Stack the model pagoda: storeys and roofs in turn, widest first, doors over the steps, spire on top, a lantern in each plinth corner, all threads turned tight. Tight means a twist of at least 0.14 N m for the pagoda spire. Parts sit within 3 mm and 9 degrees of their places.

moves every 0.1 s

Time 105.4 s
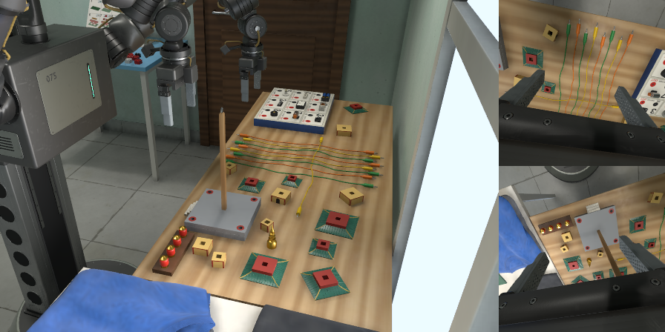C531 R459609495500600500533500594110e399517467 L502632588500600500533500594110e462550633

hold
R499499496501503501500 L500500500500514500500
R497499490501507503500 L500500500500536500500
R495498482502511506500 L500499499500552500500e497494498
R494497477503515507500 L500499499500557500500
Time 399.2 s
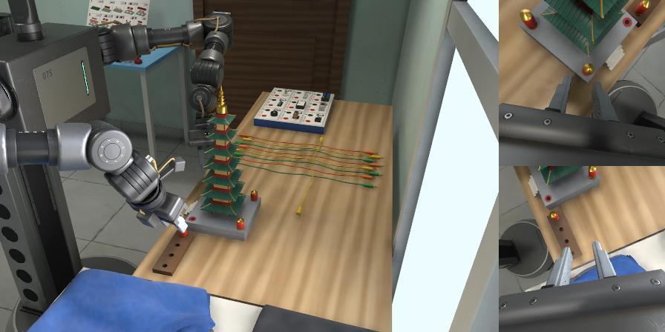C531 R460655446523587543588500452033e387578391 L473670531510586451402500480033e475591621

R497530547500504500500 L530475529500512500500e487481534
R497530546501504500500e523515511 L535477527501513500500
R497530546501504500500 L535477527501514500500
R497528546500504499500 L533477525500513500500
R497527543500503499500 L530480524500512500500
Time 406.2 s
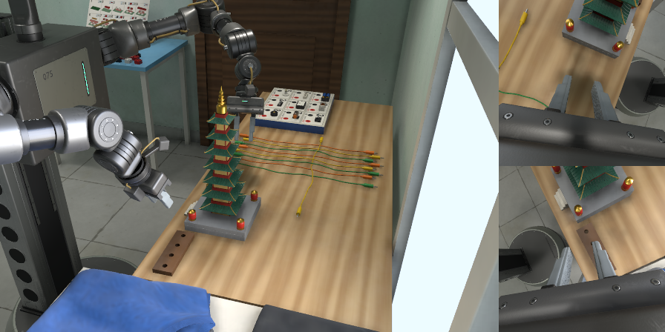C531 R449653467526587543586500449032e390577393 L496655550495587450401500511033e468580637

hold
hold
hold
hold
hold
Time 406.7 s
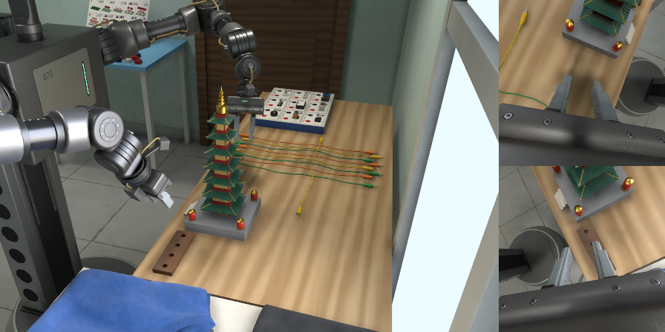C531 R449654467526587543586500449032e390577393 L496655550495587450401500511033e468580637

hold
hold
hold
hold
hold
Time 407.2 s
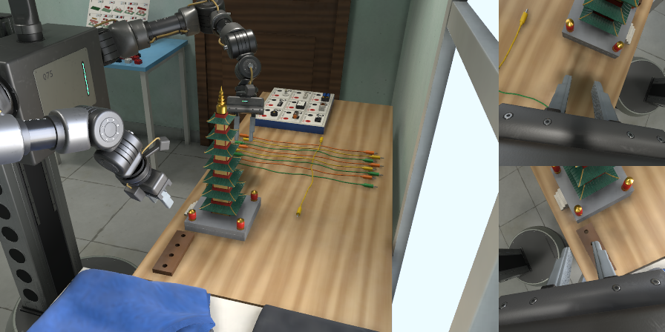C531 R449654467526587543586500449032e390577393 L497655549495587450401500511033e468580637

done
